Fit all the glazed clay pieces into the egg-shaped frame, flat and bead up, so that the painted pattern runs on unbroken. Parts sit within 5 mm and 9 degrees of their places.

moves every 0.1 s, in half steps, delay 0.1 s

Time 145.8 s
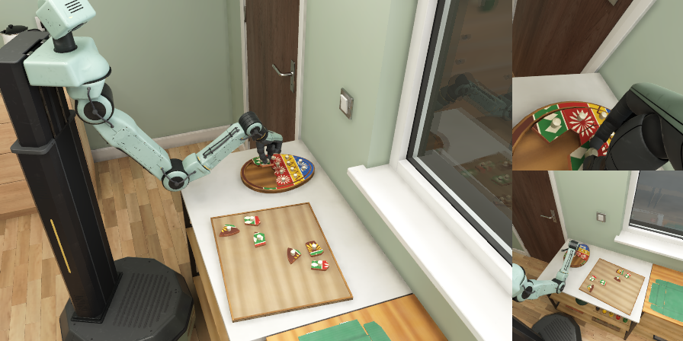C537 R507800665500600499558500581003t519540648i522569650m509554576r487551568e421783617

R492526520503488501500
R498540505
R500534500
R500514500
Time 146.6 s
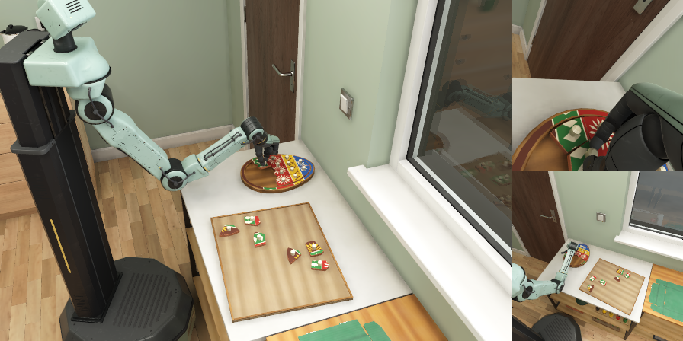C537 R505807669500600500552500586003t519540648i522569650m509554576r487551568e419784617

R501502497500512500500
R499504498
R500508500500504500500
R501510502t502509498r500501500
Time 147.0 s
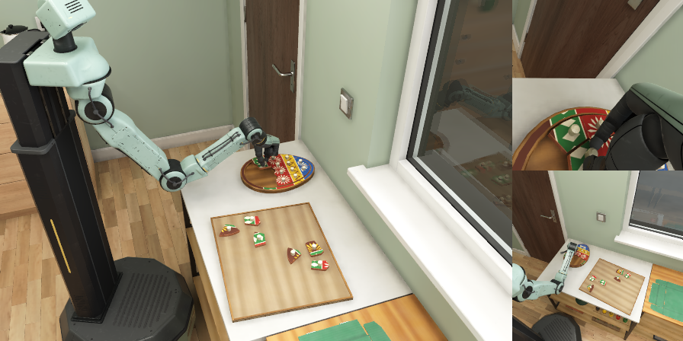C537 R506808669500600500557500582003t519540648i522569650m509554576r487551568e418785617

R502508504
R502506504
R501506502
R498506501
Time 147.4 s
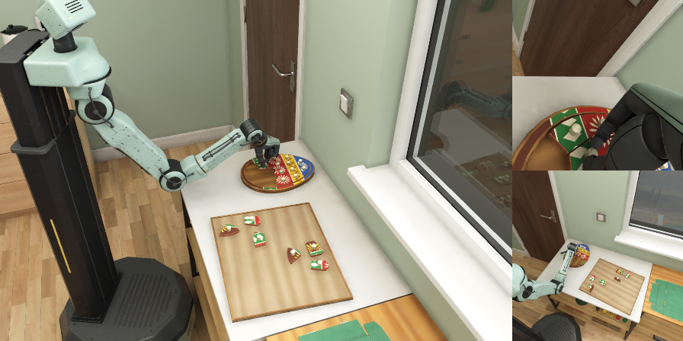C537 R506810670500600500557500582003t519540648i522569650m509554576r487552568e418785617

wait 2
R500500500
Ri501493498
Rt501504499i501497499
Rt500499500i500501500
hold
Rt500499500
Rt500499500i500501500
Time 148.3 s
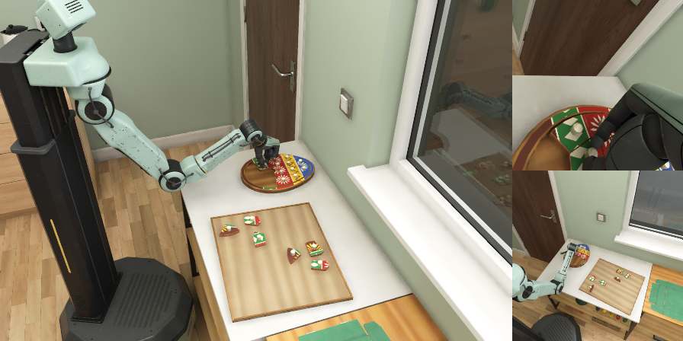C537 R506810670500600500557500582006t519538649i522571650m509554576r487552568e417785617

Rt500498500i499502500
Rt500496500i499504500
Rt500497500m500500501r500499501
Rt500499500i499503500m500499506r500498506
Ri500502500m500499505
R500488500m499499508r500499507
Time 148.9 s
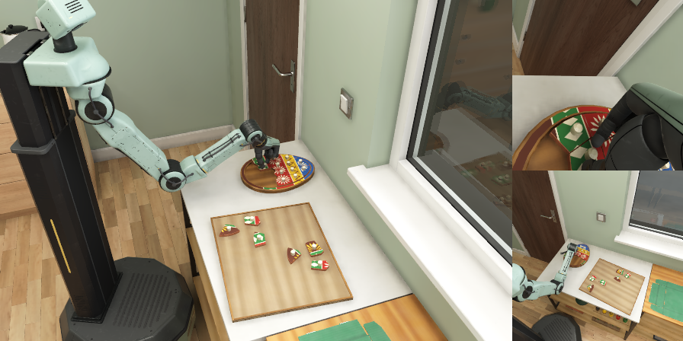C537 R506810670500600500557500582010t519535649i521576650m509553579r487550571e417785617

R500470500m499500505r500499506
R503462492500502500500m500501505r500499505
R505468479500506500500m500500503
R514476457500510500500m500500503
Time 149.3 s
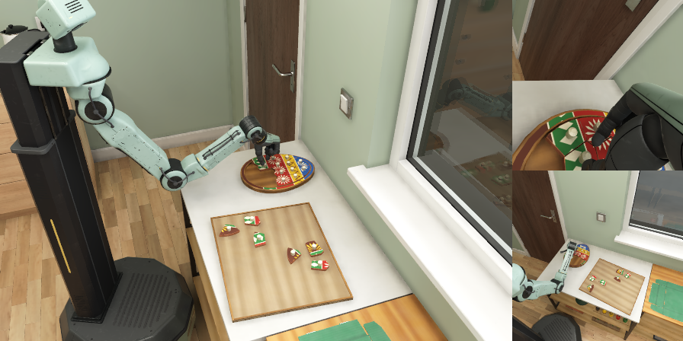C537 R506805668500600500558500582011t519535649i521576650m508553586r487549579e419784617

R520482434498516501500r500500501
R528486412500522500500m500500502
R532490394500526500500m500500502
R535492386500528500500
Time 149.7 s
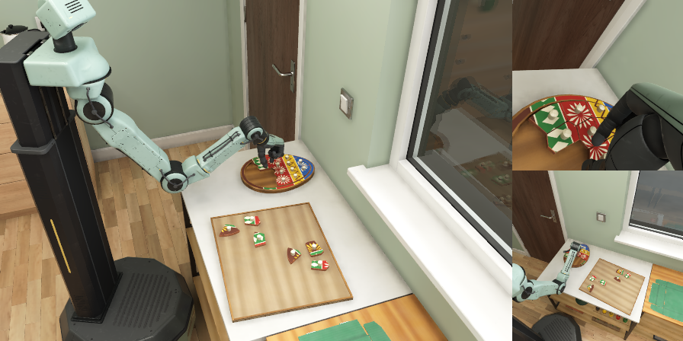C537 R511801652500600500569499573010t519535649i521576650m508553588r487549580e420785610

R535492384498528501500
R535494384498528501500
R536496385498528501500
R536496385500528500500
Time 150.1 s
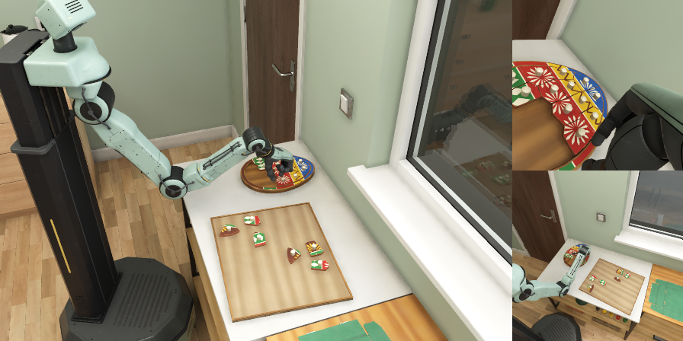C537 R519799627500600501582500557010t519535649i521576650m508553589r487549580e423784601

R536496384499528498500
R534498385497530499500
R535498386497530499500
R536500385497528499500
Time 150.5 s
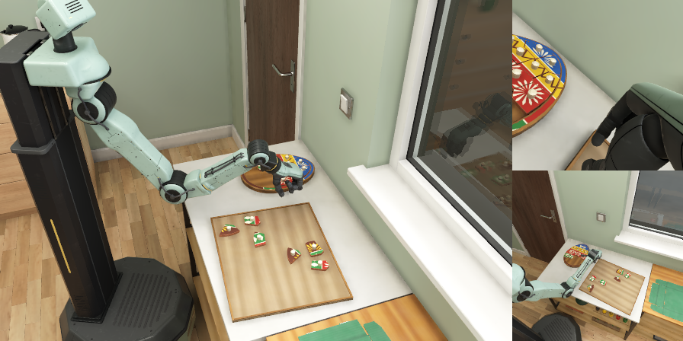C537 R527799601500600501593500537010t519535649i521576650m508553589r487549580e426781593

R536502385500528500500
R536502385500528500500
R535504384497528499500
R534506385497530499500
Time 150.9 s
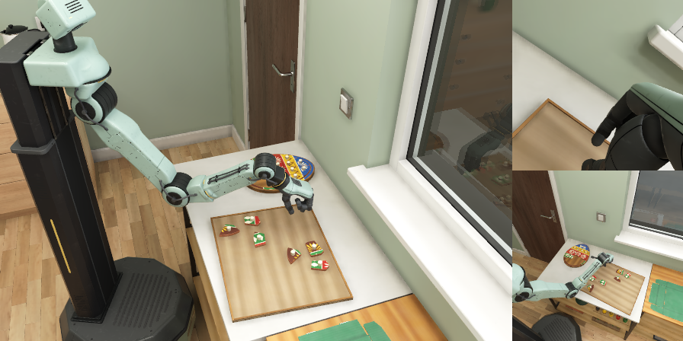C537 R535799575499600501599501516010t519535649i521576650m508553589r487549580e431776583

R535506386499530498500
R536506385499528498500
R536506385497528499500
R533506396497526499500
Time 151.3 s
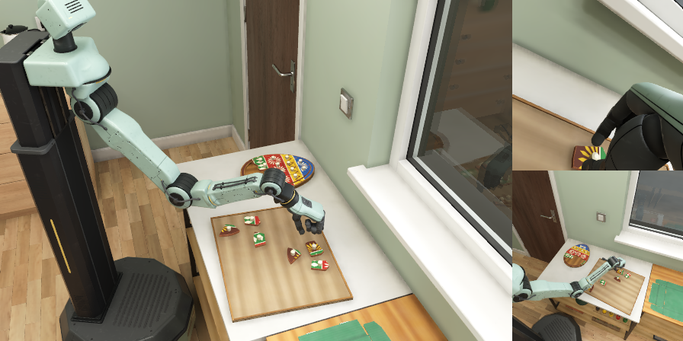C537 R542801550499600501600501494010t519535649i521576650m508553589r487549580e437768574

R527506415498522496500
R520508438496516497500
R514510462497510499500
R507514483
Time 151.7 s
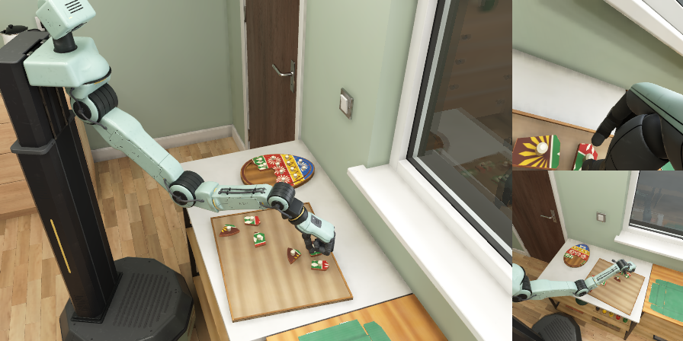C537 R548802533499600501598501480010t519535649i521576650m508553589r487549580e441761568

R503520496499502498500
R501516502
hold
hold
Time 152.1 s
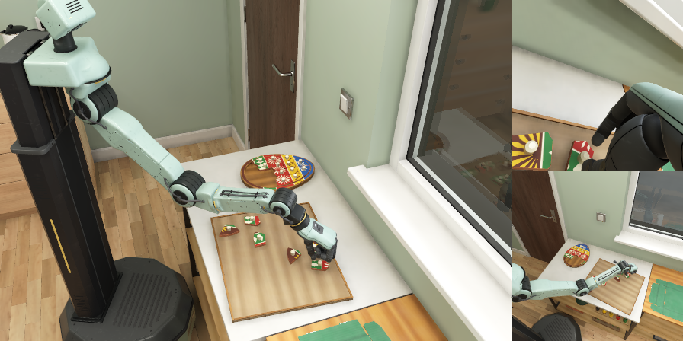C537 R548806531500600500598500478010t519535649i521576650m508553589r487549580e440762568

R500500500
R500504500
R500508500
R501508502
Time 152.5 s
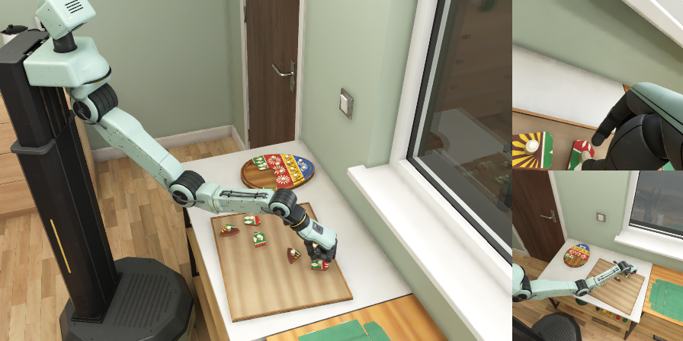C537 R548807531500600500598500478010t519535649i521576650m508553589r487549580e440762568

R501508502
R500510500
R500510500
R500510500
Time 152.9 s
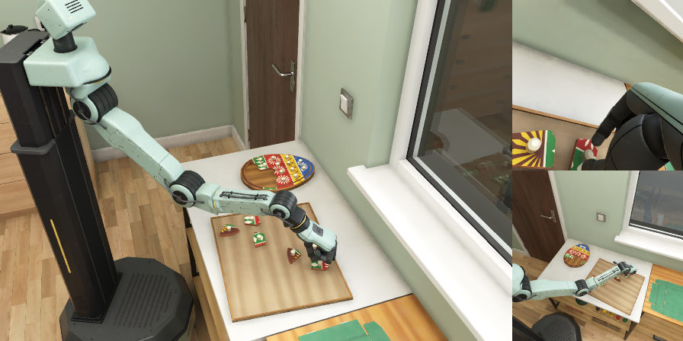C537 R549809531500600500598500478010t519535649i521576650m508553589r487549580e440762568

R500510500
R500510500
R500508500
R498506501
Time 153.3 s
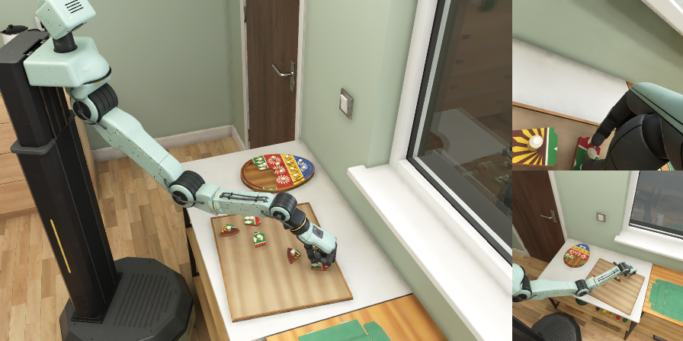C537 R549811531500600500598500478010t519535649i521576650m508553589r487549580e440762568

hold
R500500500
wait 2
Rt500504500i500496500
Rt500505500
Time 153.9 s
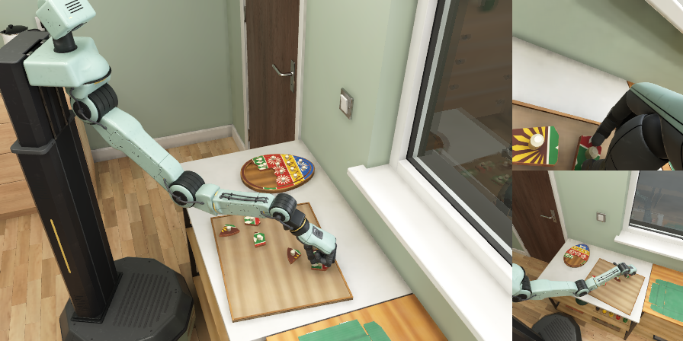C537 R548811531500600500598500478009t519536649i521576650m508553589r487549580e440763568

Ri500495500
Rt500504500i500495500
Rt500504500i501495500
Rt500502499i500497499
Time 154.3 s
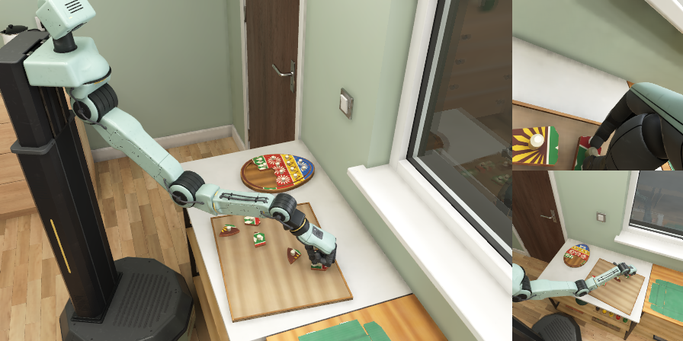C537 R548811531500600500598500478003t519540649i521571651m508553590r487549580e440763568

Rt501506498i501494498m500500497r500500498
R500500500t501510496i501491496m500499496r500500496
R500482500t501510497
R498460501t501511497i501491497m500500496r500500496
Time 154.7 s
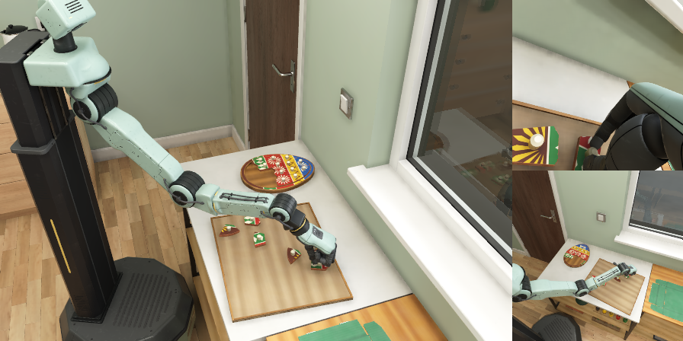C537 R548810531500600500598500478001t519541648i521570650m508552586r487549576e440762568

R497450508t501510498m500500496r500500497
R493456521m500500496r500500497
R487468545500496500500i502490497m500500496r500501497
R480480568501494502500
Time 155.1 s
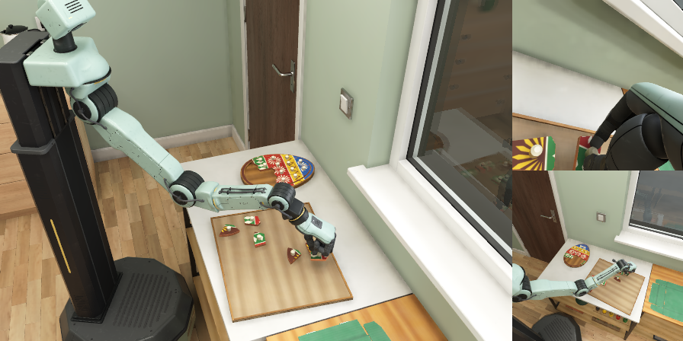C537 R547801536501600500598499479001t519542648i521571650m508552581r487549572e439765570

R473486590501492502500t502509497m500500496r500501497
R467488608500492500500
R465492618500490500500i501490497m500501497r500501497
R465494621501490502500
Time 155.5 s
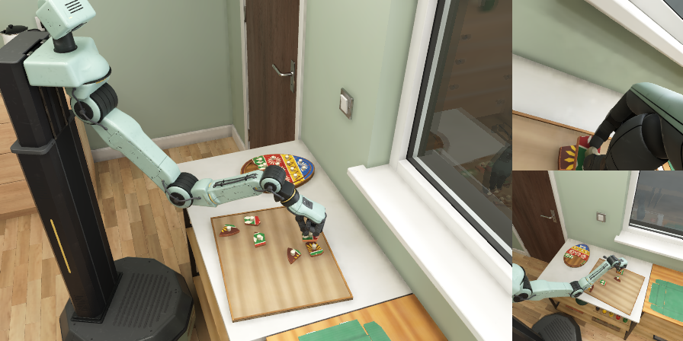C537 R540798559501600500599499485001t519541648i522571650m508553577r487550569e433774581

R465494621501490502500
R464496619501490502500m500501499r500501499
R464496619501490502500
R465498621501490502500
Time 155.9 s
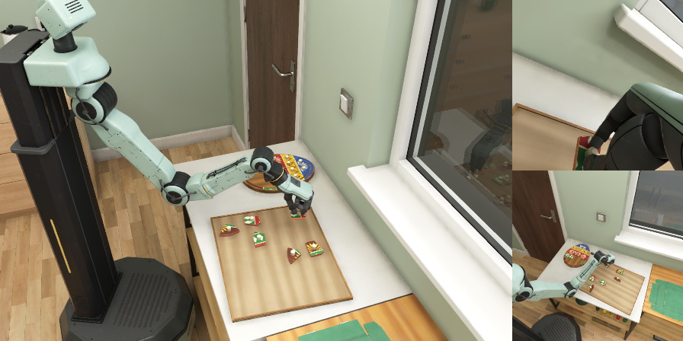C537 R532797585501600499600499492002t519541648i522570650m508554576r487551567e426781593

R465500621501490502500
R464502619501490502500
R464502619501490502500
R464504619501490502500
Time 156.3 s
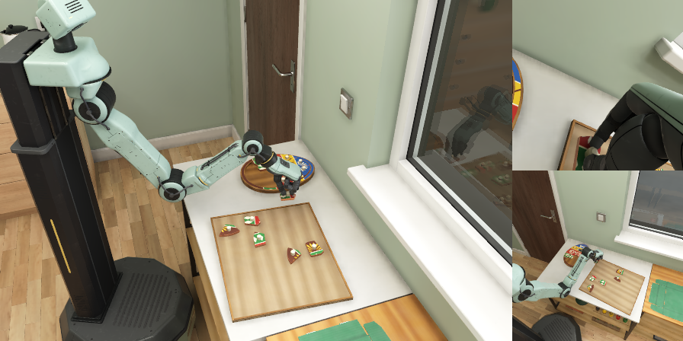C537 R524797611501600499600499500002t519541648i522570650m508554576r487552567e420785603

R464506619503490501500
R465508618503492501500
R465506618501490502500
R464508619501490502500
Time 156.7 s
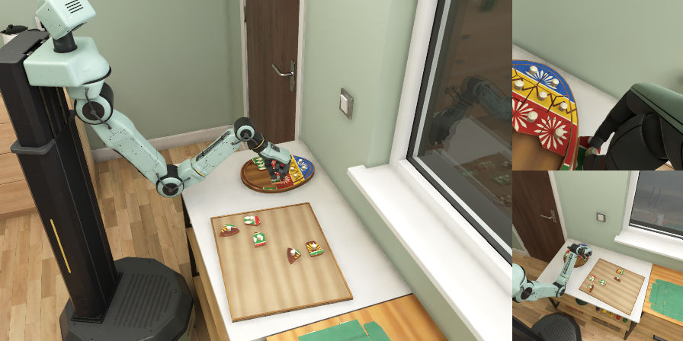C537 R516798637500600500600500507002t519541648i522570650m508554576r487552567e416787613

R466508607500492500500
R472508588500492500500
R480510564
R488516542503496501500
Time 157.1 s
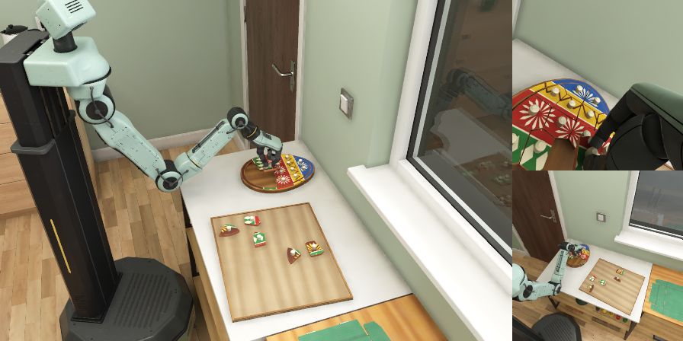C537 R510800657500600499599500512002t519541648i522570650m508554576r487552567e413787620

R493528521
R498538505
R500532500
hold
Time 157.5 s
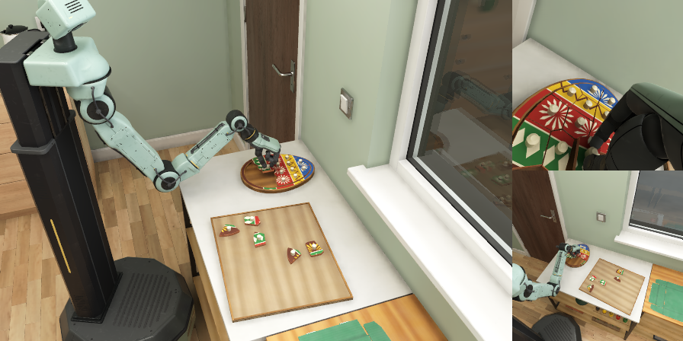C537 R509807660500600500599500513002t519541648i522570650m508554576r487552567e410788620

hold
hold
hold
R499500498500506500500
R500500500500512500500t503510497
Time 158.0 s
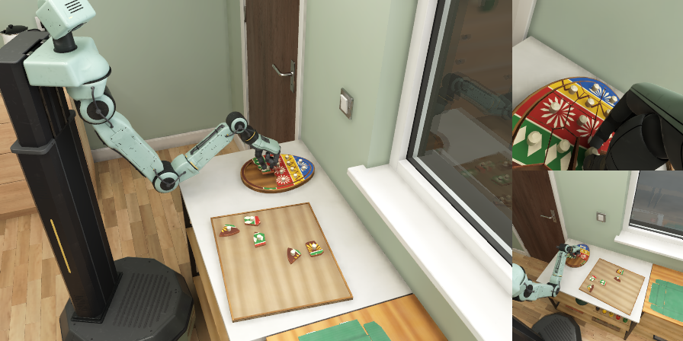C537 R509807660500600500599500512002t519541648i522570650m508554576r487552567e410789620

R500502500500510500500
R500502500
R500506500
R500506500
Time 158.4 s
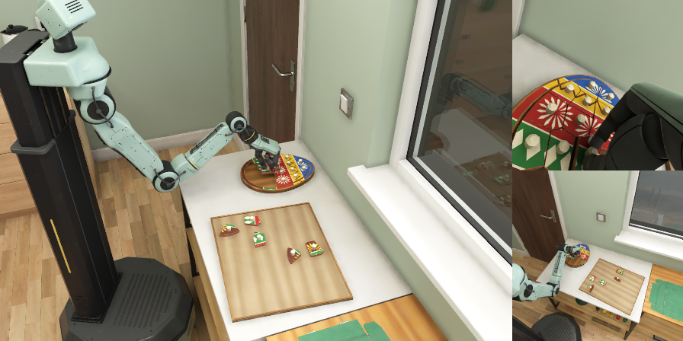C537 R509808660500600500600500507002t520541648i522571650m508554576r487552567e409789620

R501508502
R502508504
R501508502
R501506502
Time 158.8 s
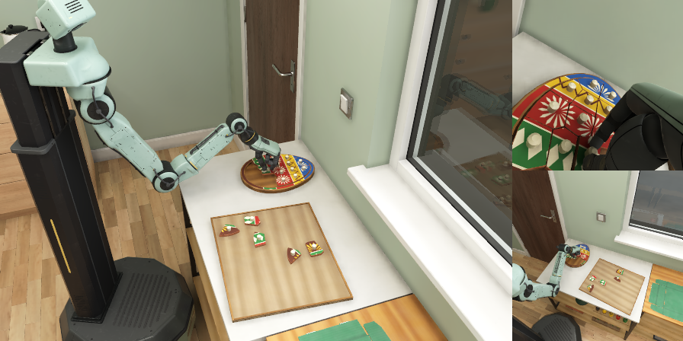C537 R509810660500600500600500507002t520541648i522571650m508554576r487552567e409789620

R500504500
R500502500
hold
hold
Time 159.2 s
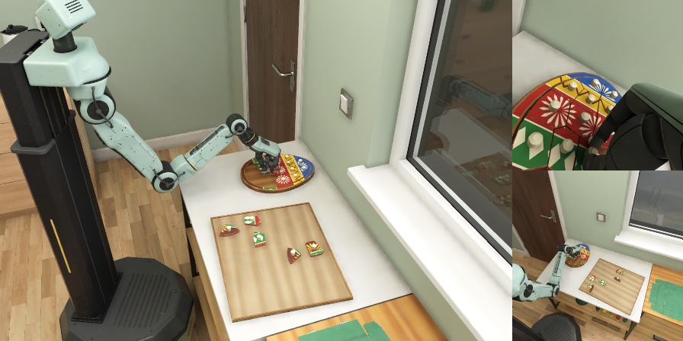C537 R509810660500600500600500507005t520540649i521572650m508554576r487552567e409789620

Rt501506498i501494498
Rt500501500i500499500
Rt500499500i500501500
hold
Rt500499500i500501500
Ri500501500
Rt500497500i499504500
Rt500496500
Rt500498500i499504500
hold
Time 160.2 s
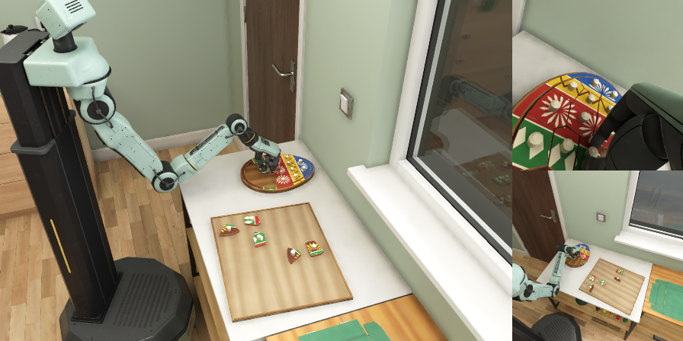C537 R509811660500600500600500507009t520536648i521575650m508554576r487552567e409789620

R500494500i500502500
R500478500
R501464497m500498503r500499503
R497464486m500499505r500499506
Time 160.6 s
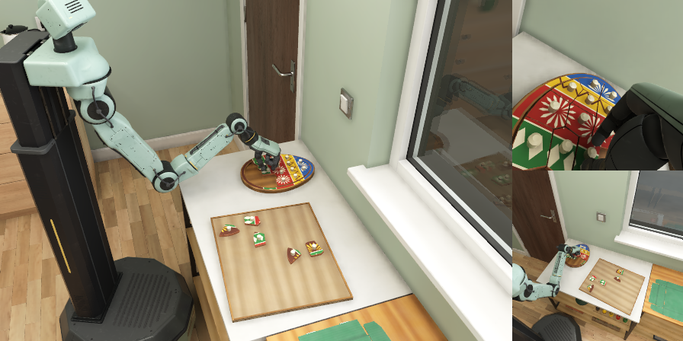C537 R509807660500600500600500507010t520536648i521577650m508554576r487551567e410788620

R494472470t500499500m500499509r500499506
R486478446500502500500m500501506r500499507
R482482424m500500503r500499506
R478484403500502500500m500500503r500498505
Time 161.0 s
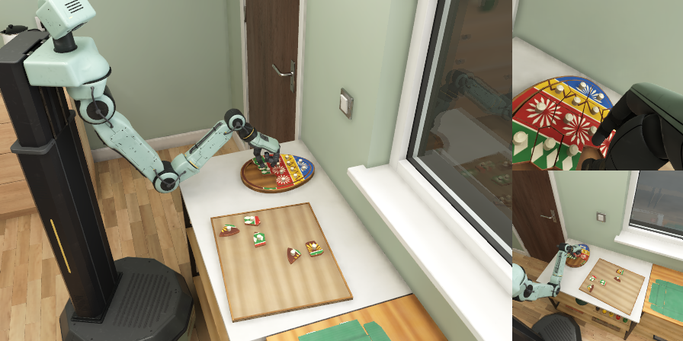C537 R507802651500600500600500506011t520536649i521577650m508553584r487550576e409790616

R476490391498504501500r500499503
R475494387
R474496386500504500500m499500503
R474500386
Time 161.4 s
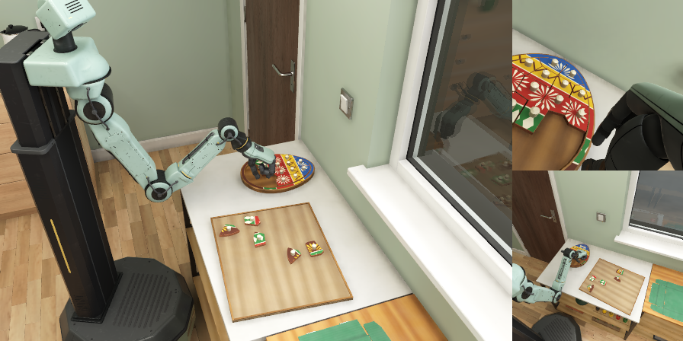C537 R502799628501600500600499504011t520535648i521577650m508553587r487548580e402793606

R474504386499502503500m500500502
R475508387499504503500m500500501
R475510392498504501500
R477510406
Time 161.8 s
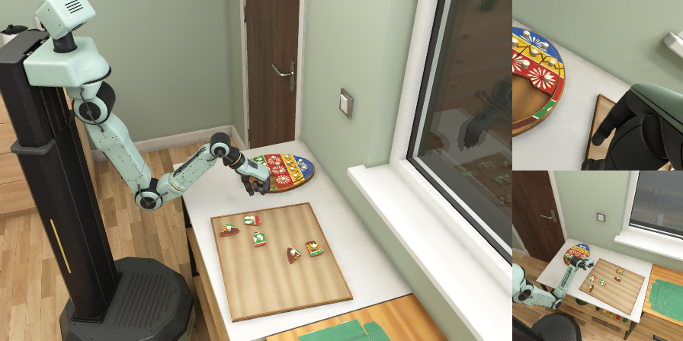C537 R496800603500600501600500501011t520535648i521577650m508552589r487548580e397795599

R483510426498502501500
R490512449
R494514470498502501500
R498520487
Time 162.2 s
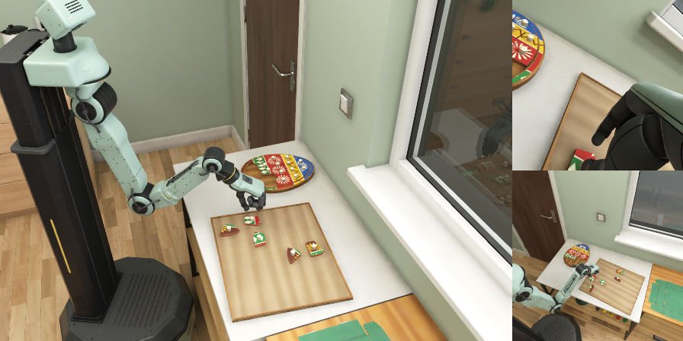C537 R492803588500600500600500501011t520535648i521577650m508552589r487548580e394796596

R499520498
R498512501
hold
hold
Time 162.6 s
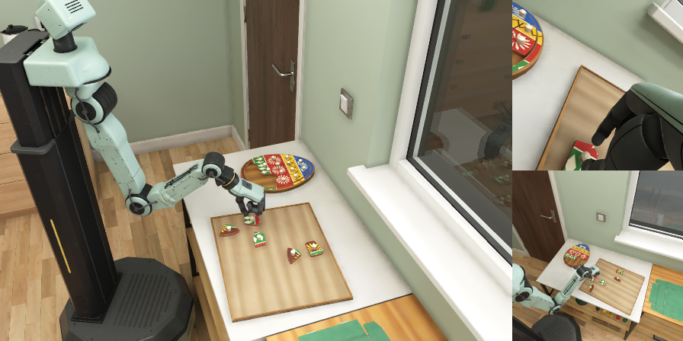C537 R492806587500600500600500500011t520535648i521577650m508552589r487548580e392796596

hold
R500502500
R500506500
R500510500
R502510499
R500510500
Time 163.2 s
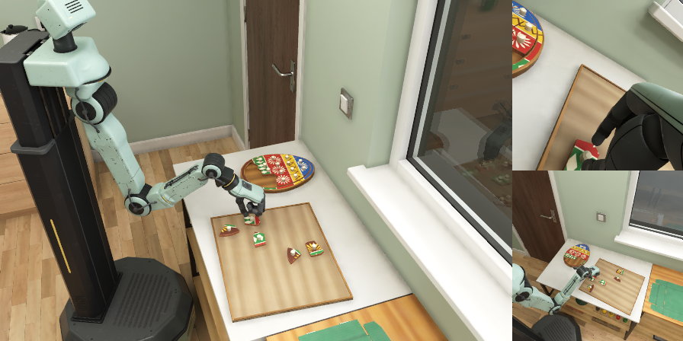C537 R492807587500600500600500500011t520535648i521577650m508552589r487548580e391797596

R500510500
R500510500
R500508500
R500508500
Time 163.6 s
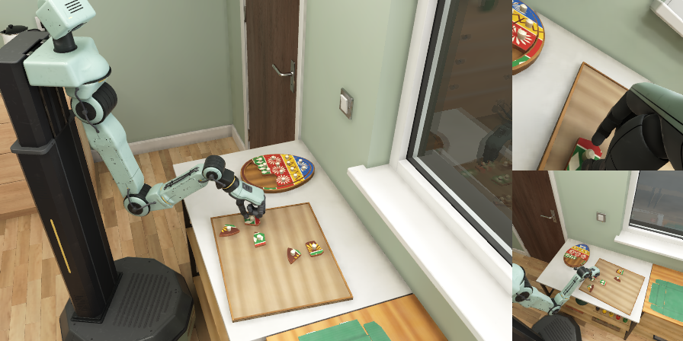C537 R492810587500600500600500500011t520535648i521577650m508552589r487548580e390797596

R500510500
hold
hold
hold
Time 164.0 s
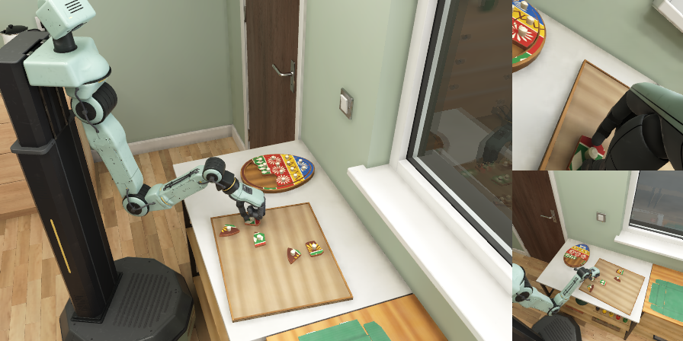C537 R492811587500600500600500500011t520535648i521577650m508552589r487548580e389797596

R500500500t500502500i500498500
Rt500504500i500496500
Rt500504500i500496500
Rt499504500i500495500
Rt500504500i501495500
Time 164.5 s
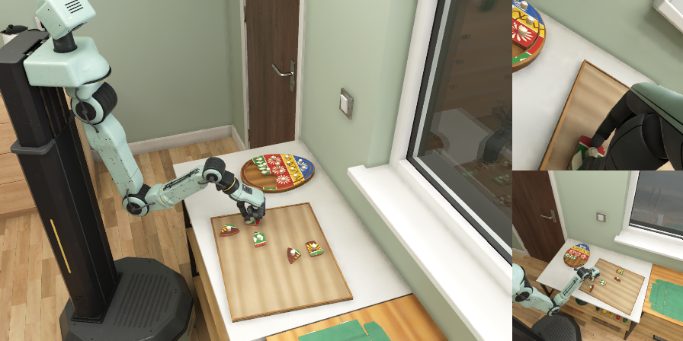C537 R492811587500600500600500500004t520539649i521573650m508552589r487548580e389797596

Rt500504500i501495500
Rt500502499i500498499
Rt501506498i501494498m500500498r500500498
Rt501510497i501491497m500500496r500500496
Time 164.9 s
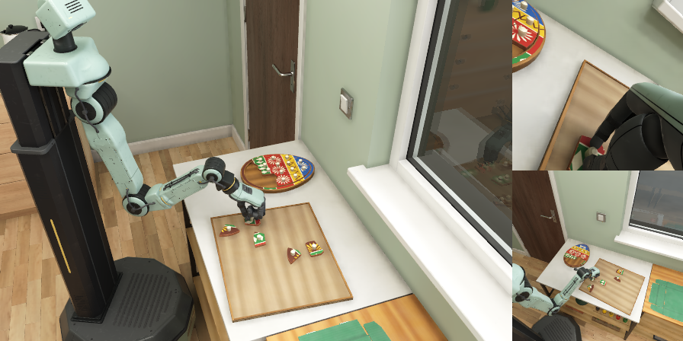C537 R492811587500600500600500500003t519540649i521571650m508553589r487548579e389797596

hold
R500492500t501510497i501490497m500500496r500500496
R500472500m500500496r500500497
R502454504m500500496r500500497
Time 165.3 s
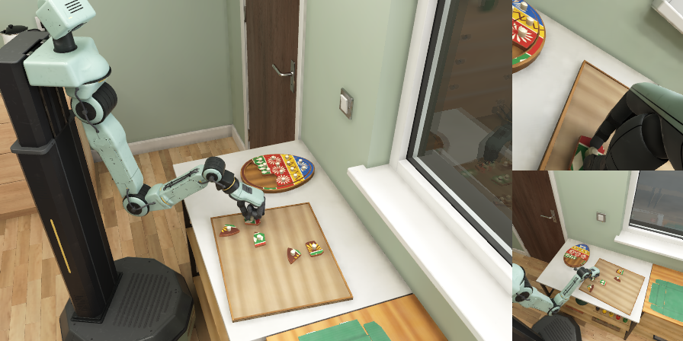C537 R492809587500600500600500500002t519541648i521571650m508553584r487549574e391797596

R503452514m500500496r500501497
R509460531500498500500
R516472555m500500496r500501497
R523480578500496500500
